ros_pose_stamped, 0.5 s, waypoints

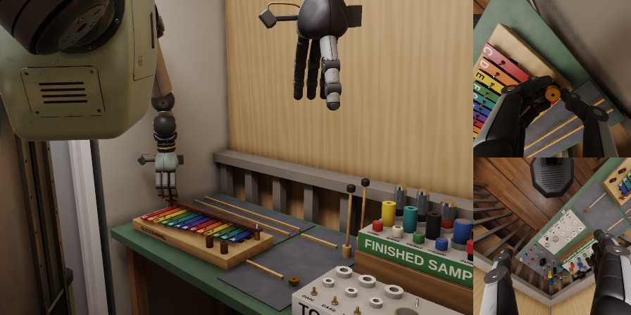R 410 -33 466, 0 0 -100, 0 100 0, 126, tips 0 -75 145, 23 74 147, 0 74 147, -23 74 147. L 72 664 84, 1 0 -100, 12 99 0, 21, tips 0 21 146, 23 -9 145, 0 -18 147, -23 -8 144. Base. Camera 251 -706 531, 3 97 -24, 100 -4 -3
right_pose: {position: {x: 0.4099, y: -0.0328, z: 0.4661}, orientation: {x: 0.000, y: -1.000, z: 0.000, w: 0.001}}
right_gripper: {position: 0.1261}
right_thumb: {thumb_x: 0.0000, thumb_y: -0.0753, thumb_z: 0.1451}
right_index: {index_x: 0.0230, index_y: 0.0736, index_z: 0.1467}
right_middle: {middle_x: 0.0000, middle_y: 0.0736, middle_z: 0.1467}
right_ring: {ring_x: -0.0230, ring_y: 0.0736, ring_z: 0.1467}
left_pose: {position: {x: 0.0718, y: 0.6645, z: 0.0836}, orientation: {x: 0.061, y: 0.998, z: 0.000, w: 0.004}}
left_gripper: {position: 0.0214}
left_thumb: {thumb_x: 0.0000, thumb_y: 0.0208, thumb_z: 0.1456}
left_index: {index_x: 0.0230, index_y: -0.0093, index_z: 0.1446}
left_middle: {middle_x: 0.0000, middle_y: -0.0183, middle_z: 0.1470}
left_ring: {ring_x: -0.0230, ring_y: -0.0077, ring_z: 0.1444}
base: {forward: 0.0000, left: 0.0000, turn_left: 0.000}

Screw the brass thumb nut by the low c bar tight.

right_pose: {position: {x: 0.4098, y: -0.0325, z: 0.4661}, orientation: {x: 0.000, y: -1.000, z: 0.000, w: 0.001}}
left_pose: {position: {x: 0.0721, y: 0.6614, z: 0.0811}, orientation: {x: -0.281, y: 0.960, z: -0.007, w: 0.003}}
left_gripper: {position: 0.0339}
left_thumb: {thumb_x: 0.0000, thumb_y: 0.0278, thumb_z: 0.1445}
left_index: {index_x: 0.0230, index_y: -0.0221, index_z: 0.1455}
left_middle: {middle_x: 0.0000, middle_y: -0.0258, middle_z: 0.1470}
left_ring: {ring_x: -0.0230, ring_y: -0.0215, ring_z: 0.1454}
base: {forward: -0.0001, left: 0.0000, turn_left: 0.000}
